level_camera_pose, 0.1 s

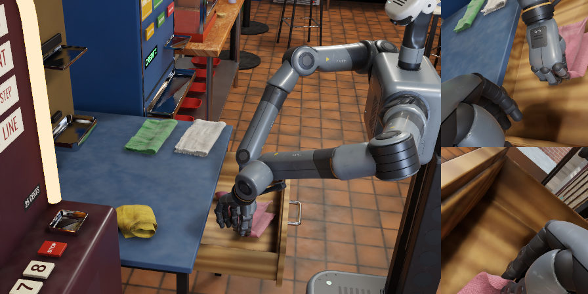R 118 1041 1351, 0 100 1, -23 1 -97, 0, tips 17 36 124, 24 52 125, 6 51 124, -13 48 121. L 76 903 1188, 4 99 -10, 48 -10 -87, 38, tips 17 -20 123, 26 -74 125, 6 -74 124, -15 -74 121. Base. Camera 1705, 2 48 88, 100 -3 0
R529760588500600501477501403000t500500500i500500500m500500500r500500500 L519726547504599490548490413038t500500500i500500500m500500500r500500500 B500500500

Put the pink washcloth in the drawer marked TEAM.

R529762587500600500477500403000t504535483i498478489m500491495
